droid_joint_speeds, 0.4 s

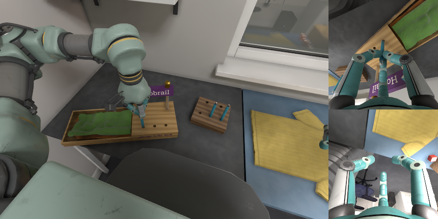R joints 125 66 -105 129 -107 116 -57, 347 -308 250, 0 0 -100, -17 -99 0, 44, tips 0 -30 147, 26 15 147, -26 15 147. L joints 91 51 -84 135 -123 116 150, 356 209 155, 0 0 -100, -25 97 0, 5, tips 0 7 146, 10 -6 146, -11 -6 146. Torso joints 294. Base. Head 19 52. Camera 96 24 562, 58 21 -79, 33 -94 0

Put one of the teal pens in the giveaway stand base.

[0.03, -0.01, 0.01, -0.02, 0.02, 0.03, -0.03, 0.69, 0.000, 0.000, 0.000, 0.000, 0.000, 0.000, 0.000, 0.000, 0.000, -0.06, 0.02, -0.11, 0.00, -0.07, -0.13, 0.04, 1.00, 0.000, 0.000, 0.000, 0.000, 0.000, 0.000, 0.000, 0.000, 0.000, -0.014, 0.000, 0.000, 0.000, 0.00, 0.00]
